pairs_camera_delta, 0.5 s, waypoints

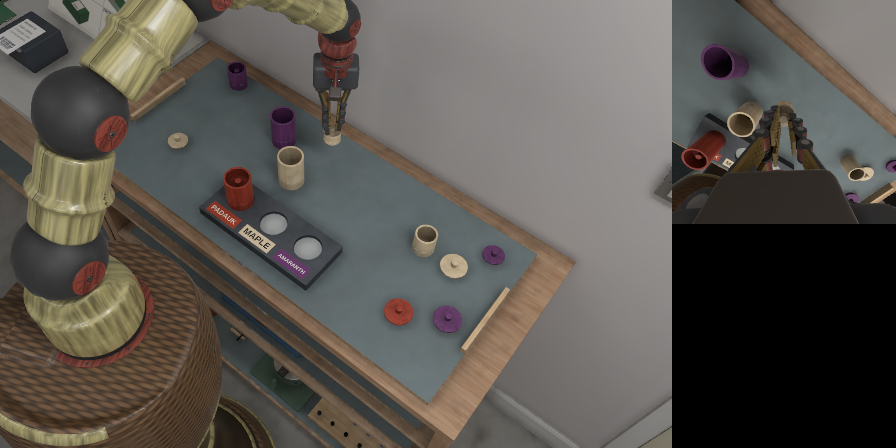R -6 -226 1422, -4 56 83, 100 1 4, 11. Base. Camera 1232, 3 -56 -83

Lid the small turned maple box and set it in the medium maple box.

position x=+134 y=+125 z=-70 rotation rx=-0.1 ry=+0.9 rz=+0.8 grip=-11 | base forward=+0 left=+0 turn_left=+0.0
